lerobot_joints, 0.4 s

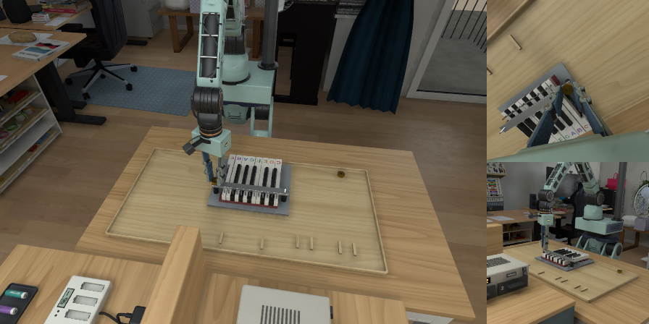R joints -4 34 -1 109 1 38 22, 498 24 88, 0 0 -100, -35 -94 0, 25. Torso joints 320. Base. Camera 1160 209 779, -73 -10 -68, -15 99 0
{"j1.pos": -3.7, "j2.pos": 33.8, "j3.pos": -1.0, "j4.pos": 108.7, "j5.pos": 0.9, "j6.pos": 37.5, "j7.pos": 22.4, "grip.pos": 18, "t1.pos": 320.0, "forward.pos": 0.0, "left.pos": 0.0, "turn_left.pos": 0.0}

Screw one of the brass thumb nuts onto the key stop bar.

{"j1.pos": -14.2, "j2.pos": 34.4, "j3.pos": -14.0, "j4.pos": 108.8, "j5.pos": 12.8, "j6.pos": 38.2, "j7.pos": 64.3, "grip.pos": 0, "t1.pos": 320.2, "forward.pos": 0.0, "left.pos": 0.2, "turn_left.pos": 0.0}
